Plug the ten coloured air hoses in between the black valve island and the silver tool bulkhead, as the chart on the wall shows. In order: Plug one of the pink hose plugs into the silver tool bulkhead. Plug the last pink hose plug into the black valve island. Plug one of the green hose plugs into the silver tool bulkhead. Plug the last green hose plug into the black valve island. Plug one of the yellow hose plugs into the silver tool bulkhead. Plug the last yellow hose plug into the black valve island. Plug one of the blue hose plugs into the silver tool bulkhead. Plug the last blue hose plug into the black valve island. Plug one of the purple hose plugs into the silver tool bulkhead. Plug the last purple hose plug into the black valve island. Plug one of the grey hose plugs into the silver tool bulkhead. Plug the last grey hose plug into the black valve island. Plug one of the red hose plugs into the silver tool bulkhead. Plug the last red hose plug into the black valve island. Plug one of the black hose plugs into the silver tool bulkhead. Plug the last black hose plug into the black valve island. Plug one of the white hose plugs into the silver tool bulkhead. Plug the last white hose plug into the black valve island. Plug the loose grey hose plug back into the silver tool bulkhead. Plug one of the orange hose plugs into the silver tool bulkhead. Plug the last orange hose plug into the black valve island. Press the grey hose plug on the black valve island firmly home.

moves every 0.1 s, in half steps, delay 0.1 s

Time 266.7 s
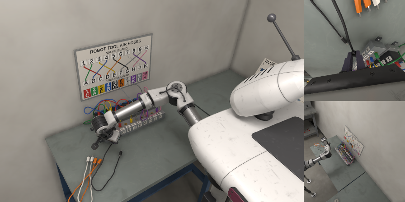C537 R463736472518591539410500543012e534657472

R541474554471556522500
R541474552473556524500
R545474548477554525500
R547476543480554527500
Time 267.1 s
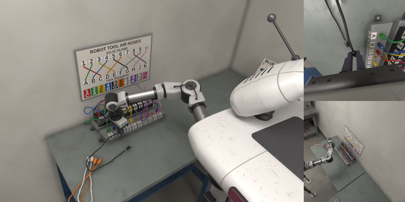C537 R471730483513598512434500575012e551658479

R550476541482554529500
R552476539486556531500
R552478537490556533500
R552478537492554535500e618518493
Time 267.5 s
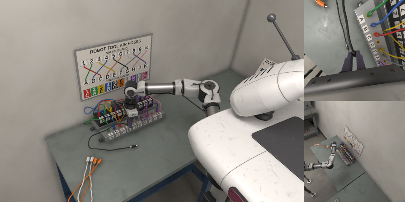C537 R481725492493600499470499595012e572659482

R550476539496554536500
R548476541498554536500
R543476550502554534500
R535476558506554534500
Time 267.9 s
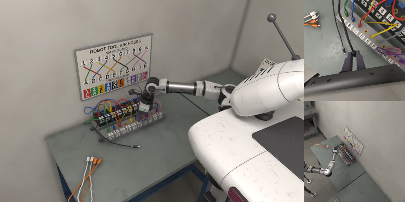C537 R492720500468595503509500600012e596662479

R530476566510556533500
R526476573514556533500
R522478577518554531500
R518486577520554529500
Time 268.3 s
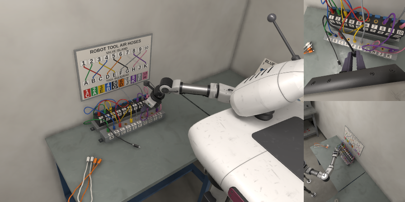C537 R498715515452584527548500588012e611662473

R506510572521552525500
R494532564521548523500
R485554549517536517500
R482568535513524511500
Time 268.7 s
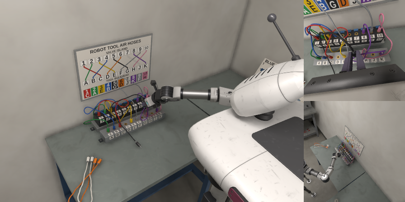C537 R498718529453570554576500565012e613664473

R487570519508514506500
R494562508506506502500
R498548502
R500534502
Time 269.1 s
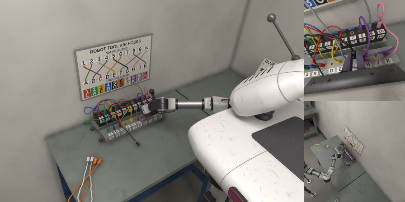C537 R496732533456565562581500559012e609677477

R500520500500500502500
hold
R500500500
hold
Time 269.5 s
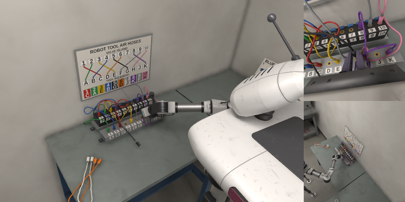C537 R496735533455564562581500559012e610682477

R500502500
R502508500
R502516498
R502520498e498506502
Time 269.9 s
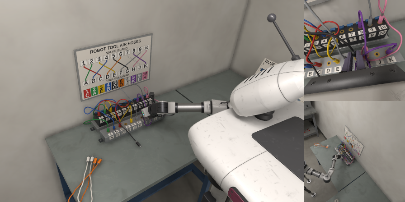C537 R496736533455564562581500559012e610682477

R502520500
R500522500
R500524500
R500516500
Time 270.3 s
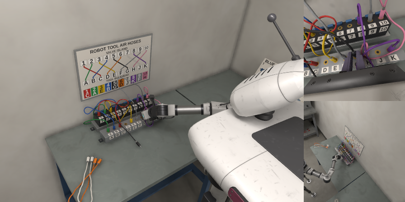C537 R496740533455564562581500559012e610684477

hold
hold
hold
R500520500
R500530500
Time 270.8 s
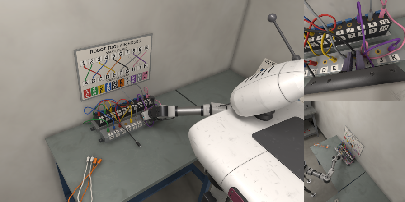C537 R496741533455563563581500559012e610686477

R500534500
R500538500
R498536502
R500530500494502496500
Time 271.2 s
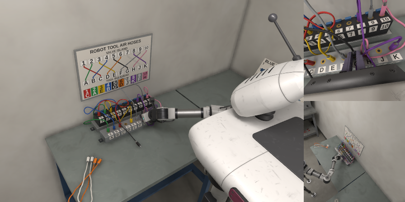C537 R496743533454562564581500559012e610689476

hold
hold
hold
R500514500
R500500500e494476504
